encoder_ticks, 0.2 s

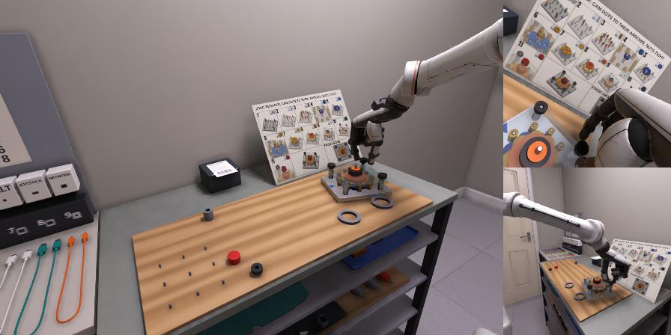R joints 43 16 93 10 46 -48, 584 -385 890, -1 2 -100, 94 -34 -2, 14, tips 15 42 177, 29 90 178, 9 63 99, -14 59 89, -30 57 80. Torso joints 332. Base. Camera 187 414 1257, 71 -56 -42, -65 -76 -8
2535,2232,3106,2166,2571,1503,14,15,42,177,29,90,178,9,63,99,-14,59,89,-30,57,80,332,0,0,2048

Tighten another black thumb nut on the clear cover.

2535,2232,3105,2166,2571,1503,2,2,51,176,40,82,177,9,63,99,-14,59,88,-30,58,80,332,0,0,2048
